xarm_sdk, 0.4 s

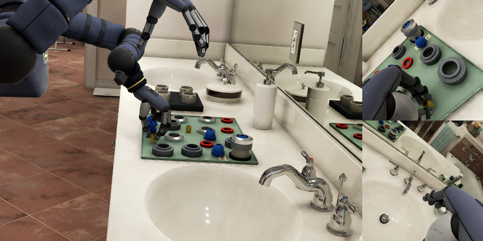R 391 -420 335, 0 0 -100, 98 -20 0, 96, tips 15 -12 123, 21 106 124, 4 106 125, -13 107 122, -28 104 102. L 424 -73 32, 0 0 -100, -96 26 0, 8, tips 15 -34 124, 23 -57 126, 6 -57 125, -10 -40 63, -21 -39 57. Base. Camera 202 -1426 497, 21 93 -29, 98 -19 8
right.set_servo_cartesian([390.7, -419.9, 335.0, -179.8, 0.0, 78.6])
right.set_gripper_position(850)
right.move_thumb(15.0, -12.0, 123.1)
right.move_index(21.1, 105.6, 124.2)
right.move_middle(4.0, 106.3, 125.3)
right.move_ring(-12.5, 106.7, 121.6)
right.move_little(-28.1, 104.4, 102.2)
left.set_servo_cartesian([423.8, -72.8, 31.9, 179.9, 0.1, -105.3])
left.set_gripper_position(73)
left.move_thumb(14.8, -33.8, 124.1)
left.move_index(23.5, -57.1, 125.9)
left.move_middle(6.3, -57.0, 125.2)
left.move_ring(-9.6, -40.2, 62.9)
left.move_little(-20.6, -38.9, 56.8)
base.move(0.0, 0.0, 0.0)

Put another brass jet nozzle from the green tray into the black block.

right.set_servo_cartesian([390.6, -419.8, 335.0, -179.8, 0.0, 78.6])
left.set_servo_cartesian([436.8, -18.6, 64.0, 179.9, 0.1, -101.9])
left.set_gripper_position(0)
left.move_thumb(15.8, -41.8, 122.1)
left.move_index(22.5, -51.1, 123.8)
left.move_middle(6.0, -52.9, 123.2)
left.move_ring(-9.6, -40.1, 58.0)
left.move_little(-21.0, -40.0, 52.9)
base.move(-0.1, 0.0, 0.0)
